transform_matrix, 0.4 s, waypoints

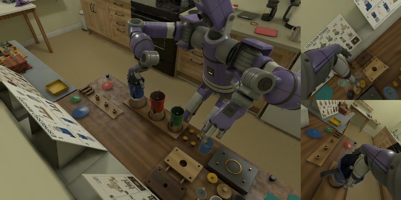R 452 -196 179, 3 3 -100, 13 -99 -3, 93, tips 8 -9 123, 23 101 125, 5 98 125, -13 93 121. L 458 340 303, 0 0 -100, -100 0 0, 93, tips 15 7 125, 24 -101 125, 6 -101 125, -10 -40 66. Base. Camera 865 512 832, -42 -58 -70, -81 59 0
right matrix: 0.991 0.127 0.034 0.452 0.126 -0.992 0.030 -0.196 0.038 -0.026 -0.999 0.179; gripper: 0.093; thumb: 0.008 -0.009 0.123; index: 0.023 0.101 0.125; middle: 0.005 0.098 0.125; ring: -0.013 0.093 0.121
left matrix: -0.004 -1.000 -0.002 0.458 -1.000 0.004 -0.003 0.340 0.003 0.002 -1.000 0.303; gripper: 0.093; thumb: 0.015 0.007 0.125; index: 0.024 -0.101 0.125; middle: 0.006 -0.101 0.125; ring: -0.010 -0.040 0.066
base: 0.000 0.000 0.000

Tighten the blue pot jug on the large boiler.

right matrix: 0.994 0.111 0.022 0.453 0.110 -0.993 0.030 -0.197 0.025 -0.027 -0.999 0.178; gripper: 0.078; thumb: 0.016 0.043 0.123; index: 0.020 0.073 0.128; middle: 0.005 0.079 0.123; ring: -0.012 0.085 0.121
left matrix: -0.004 -1.000 -0.003 0.460 -1.000 0.004 -0.003 0.340 0.003 0.003 -1.000 0.302; thumb: 0.015 0.006 0.125; index: 0.024 -0.101 0.126; ring: -0.010 -0.040 0.065
